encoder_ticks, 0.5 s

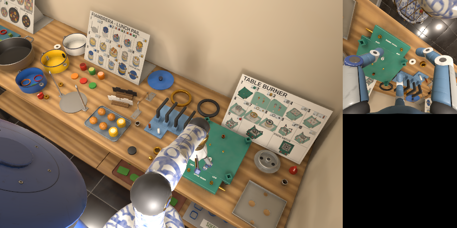R joints -36 -3 -34 122 -2 60 -88, 381 5 1068, 0 -1 -100, -2 100 -1, 79, tips 0 -48 147, 41 23 147, -41 23 147. Torso joints 551. Base. Camera -85 -157 2079, 50 29 -81, 50 -86 1
1640,2018,1665,3437,2024,2734,1044,79,0,-48,147,41,23,147,-41,23,147,551,0,0,2048

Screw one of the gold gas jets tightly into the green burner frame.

1587,2078,1735,3473,2066,2644,1145,62,0,-39,147,33,19,147,-34,19,147,551,0,0,2048
